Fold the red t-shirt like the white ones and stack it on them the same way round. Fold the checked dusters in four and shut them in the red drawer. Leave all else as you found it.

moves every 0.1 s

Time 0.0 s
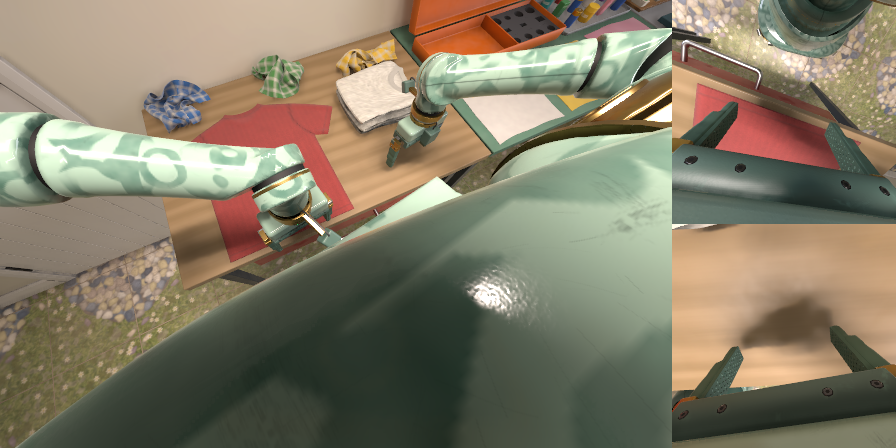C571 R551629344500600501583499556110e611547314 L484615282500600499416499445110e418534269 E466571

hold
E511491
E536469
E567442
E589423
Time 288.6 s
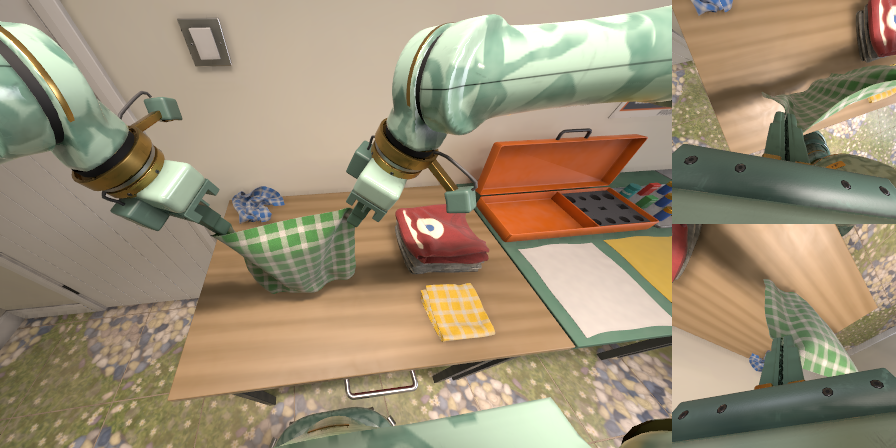C549 R509567309469594515455500411002e598511296 L459567303523594523592486464002e381537267 E492548

R501501495500499499500 L501501495495483497500
R501501495 L501501495494483497500
R500501496499499498500 L500501495494482497500
R500501496 L500501495494482497500
R501501496499499499500 L500501495495482497500
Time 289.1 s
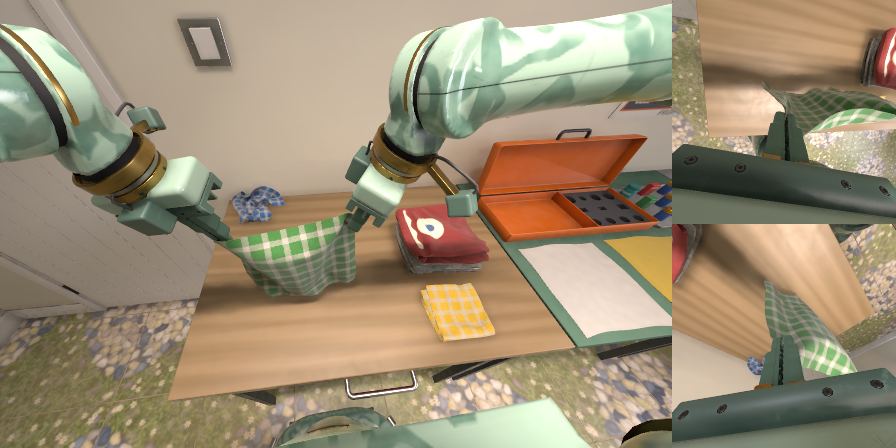C549 R509568307471595514457500410002e597511297 L459568300521596520598479497002e381533266 E492548

R501502495499499499500 L500501495495483498500
R501502495 L501501496495483498500
R501501495500499499500 L501502496494482497500
R501501496500499499500 L500501495494482497500
R500501496499499498500 L500501495494482497500
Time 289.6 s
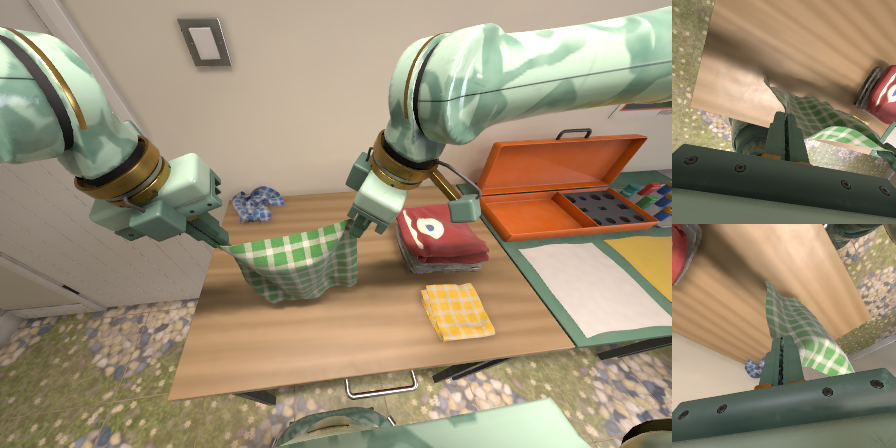C549 R509569305473595513458500409002e596511297 L459569298519597517592477530002e381530266 E492548

R500501495 L500501495495483497500
R501501495 L500502495496482498500
R501501495500500499500 L500501495496482499500
R501501495 L501501495496482499500
R501502495499499499500 L500501495496482498500
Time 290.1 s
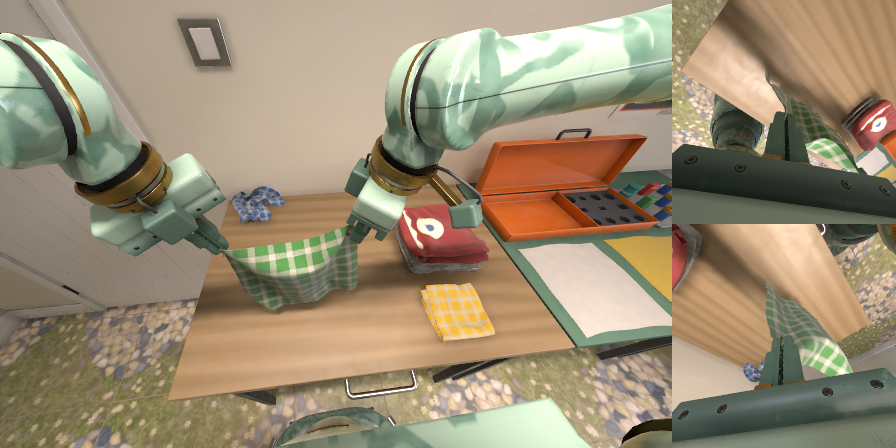C549 R510570303475596512459500409002e595510297 L459570296516597515577478560002e381526266 E492548

R501502495499499499500 L500501495496482498500
R501501495 L500501495495482498500
R501501495500500499500 L500501495495482498500
R501501495500499499500 L500502495496482498500
R501501495 L500502495496482499500
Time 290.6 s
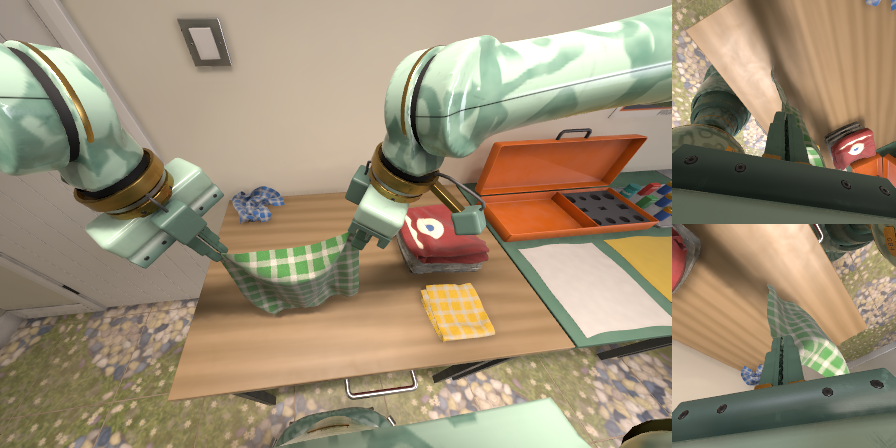C549 R510571300476597510460500408002e595510297 L459571293515598513552481583002e381523265 E492548

R501501495499500499500 L500501495496482499500
R501502495499500499500 L500501495495482498500
R501502495500499499500 L500501494496482498500
R501502495500499499500 L499502494496482498500
R501501495 L500501494496482499500
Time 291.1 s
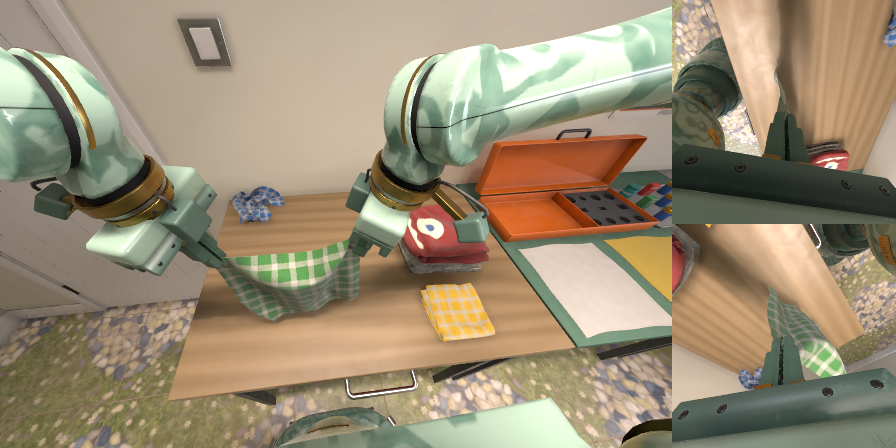C549 R511572298478597509461500408002e594509297 L458572291514599510521488597002e382520264 E492548

R501501495499500499500 L500502495495482499500
R502501495 L500501495496483499500
R502501496500500499500 L500501495497486498500
R501501496500499499500 L500500496497490499500
L500500498498494499500
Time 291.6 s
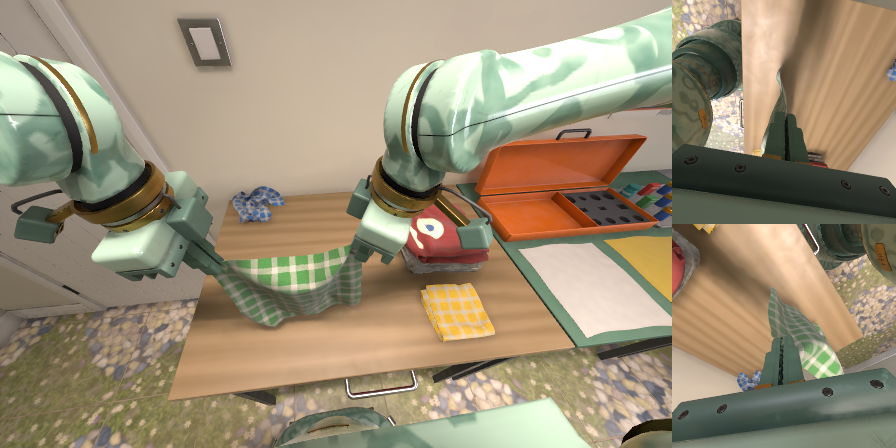C549 R511573296479597508462500407002e594509298 L458572289513599506496494600002e382518264 E492548

hold
hold
hold
hold
hold
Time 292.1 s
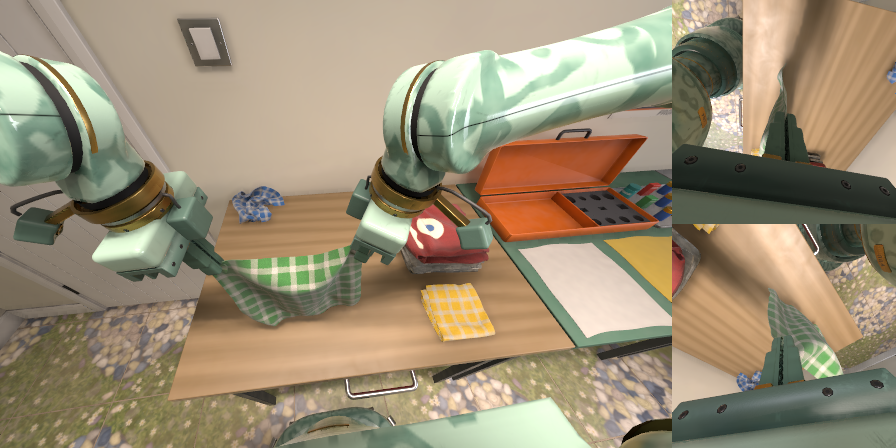C549 R511573296479597508462500407002e594509298 L458572289514599507495494600002e382518263 E492548

hold
hold
hold
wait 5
R502500500 L499500499
R503500500500501500500 L497501499501500501500
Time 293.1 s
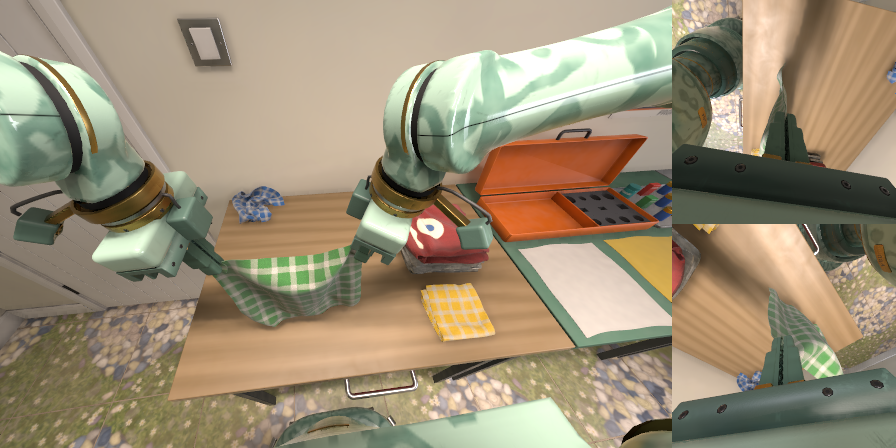C549 R511573296479597508462500407002e594509297 L458572289514599507495494600002e382518263 E492548

R504501499 L496502499
R504501499 L496502499
hold
hold
hold
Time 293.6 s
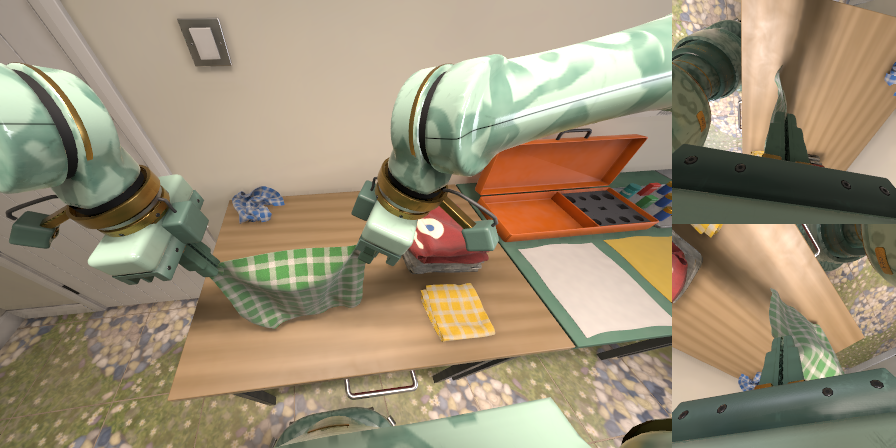C549 R513573296479597508461500408002e595510297 L457573289513599507495493600002e381519262 E492548

hold
hold
hold
R500503503 L499503503
R500506507 L498506506
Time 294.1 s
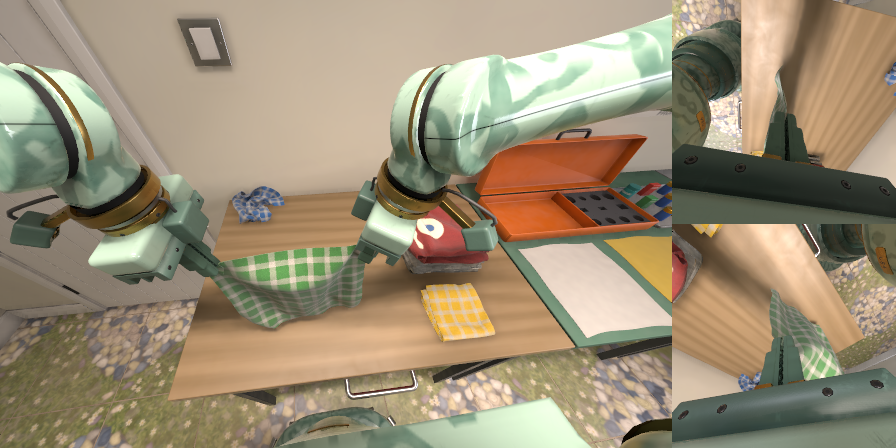C549 R513574296479597508461500408002e595510297 L457574289513599507495493600002e381519263 E492548

R499510512 L497510511
R499512516501500500500e498508504 L497512515
R498512518e498507504 L497512518
R498510519 L497510520
R498509520 L497508520
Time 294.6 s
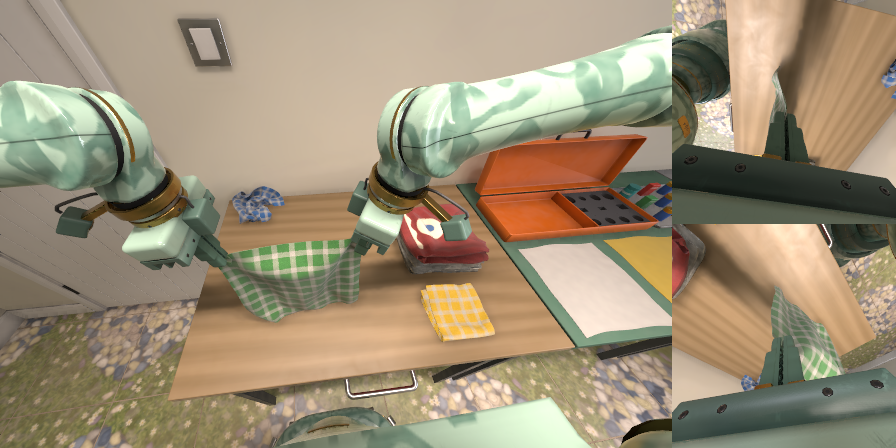C549 R512579305480597509461500408002e595515300 L455579297513599507495494600002e381524265 E492548

R497507521 L497507521500500500500
R497507521 L497507521
R497507521 L497507521
R497507521 L497507521
R497507520 L497507521
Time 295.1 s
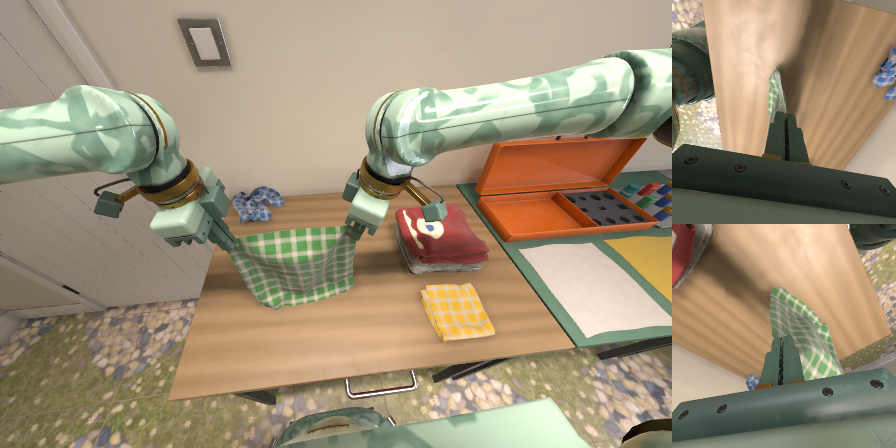C549 R511584316480597509461500408002e593520302 L454584308513599507496494600002e384527269 E492548

R497508520 L497509520
R497510519 L497510519
R497512518 L497512518
R498514517500500500500 L498513517
R498515516 L498515516
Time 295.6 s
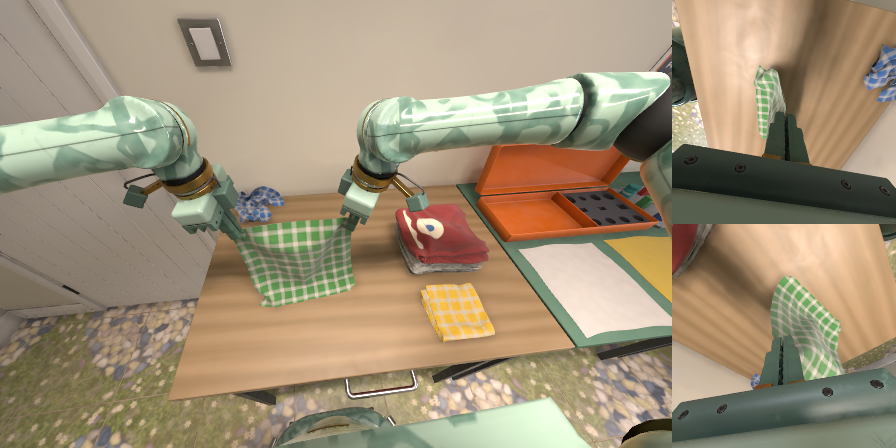C549 R509590326480598509461500408002e590525305 L453590318513599507496494600002e386532272 E492548

R498516515 L497516515
R498516514 L498517514
R498516514 L498517514
R498517513e494509503 L498517514500499500500
R498518513 L498518513
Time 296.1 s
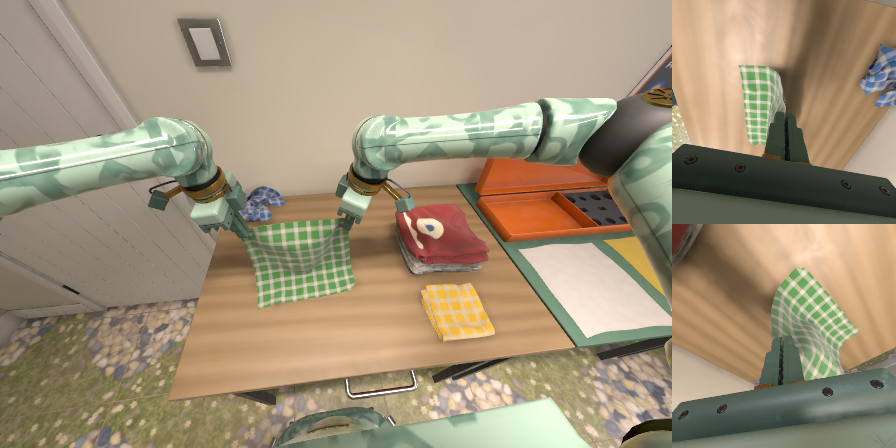C549 R508599334480598509462500408002e587532307 L451599326513599506495494600002e389538276 E492548

R498518512 L498518512
R499519511 L498519512
R498518512 L499518512
R498519511 L499518511
R499519511 L498519510
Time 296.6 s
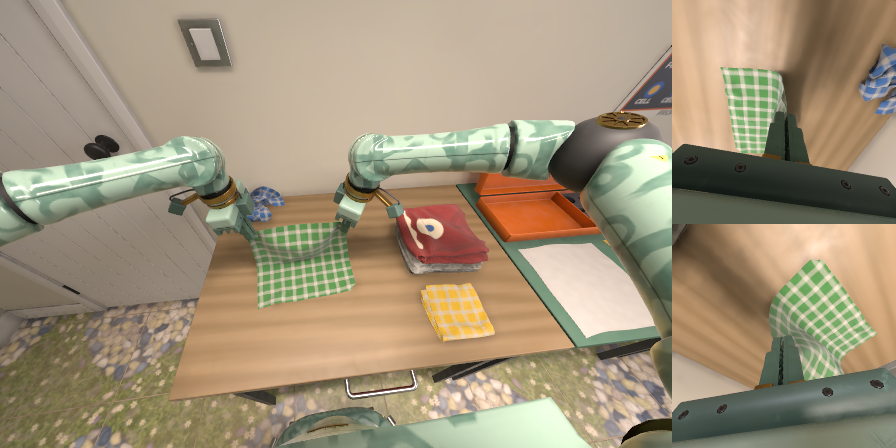C549 R507609341480598509461500408002e583539308 L451609333513599506495494600002e393544278 E492548

R499518510 L498519510
R499515508 L499515508
R499511506 L499511506
hold
R500501500
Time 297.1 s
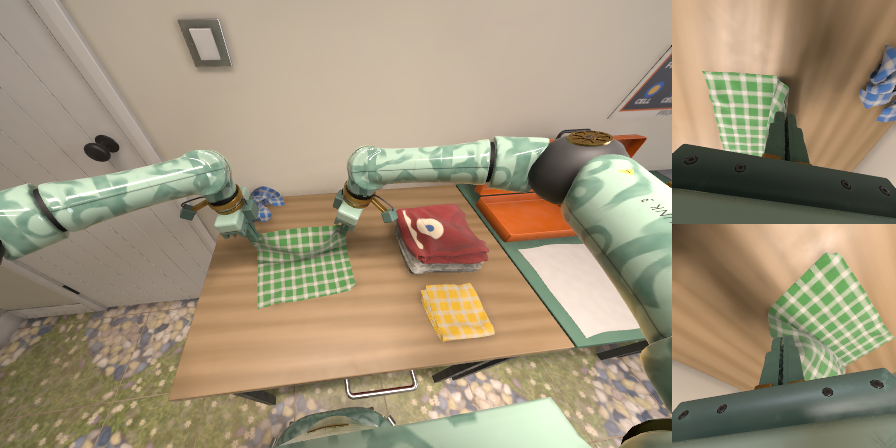C549 R507616344480598509461500408002e581544309 L450616337513599507495494600002e395549280 E492548

hold
hold
L500500500
hold
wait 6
R499499498501499501500 L501499496501499500500
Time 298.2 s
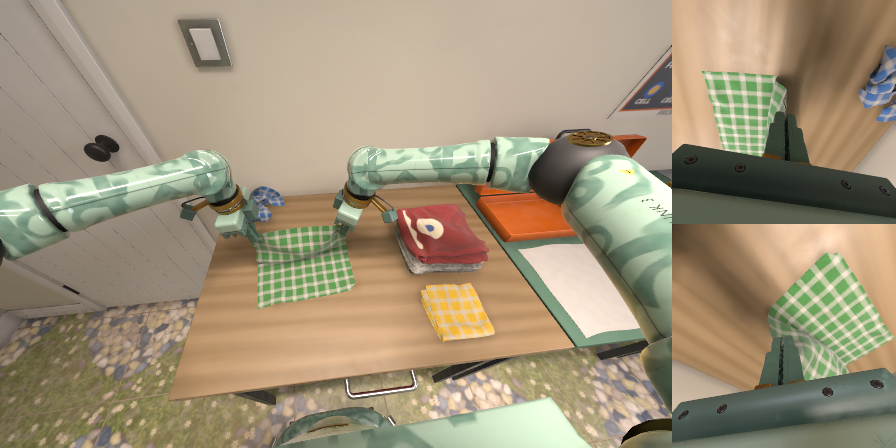C549 R507616344480597509461501408002e581544309 L450616337513599507495494600002e395549280 E492548

R499500497502498501500 L502499492503498500500
R500500495504497501500 L502500488504497500500
R501501493505496501500 L502501485505496501500
R501503492506496501500 L502503484506496501500
R501505491506496502500 L502504485506497501500
